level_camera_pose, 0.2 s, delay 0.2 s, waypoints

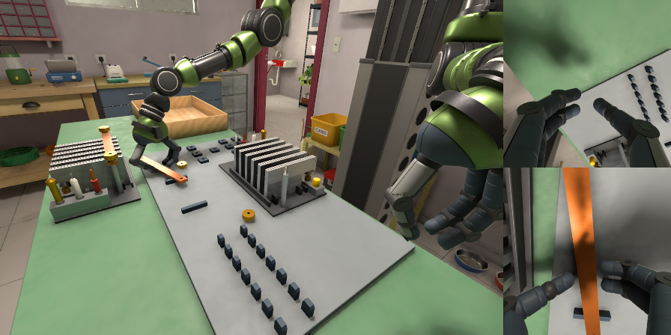R -255 327 587, 7 100 -2, 66 -3 75, 29, tips 0 -23 129, 12 22 130, -12 23 131. L 204 183 201, 0 100 0, -100 0 2, 16, tips 0 17 146, 12 -17 147, -12 -16 147. Base. Camera 348, 1 47 88, 100 -2 0
R436582397507600498566497575029t500500500i500500500m500500500 L551546300500600500400500502016t500500500i500500500m500500500 B500500500

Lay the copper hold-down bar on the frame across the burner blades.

R436582397507600499565496576014t500508500i500492500m500492500 Lm500501500
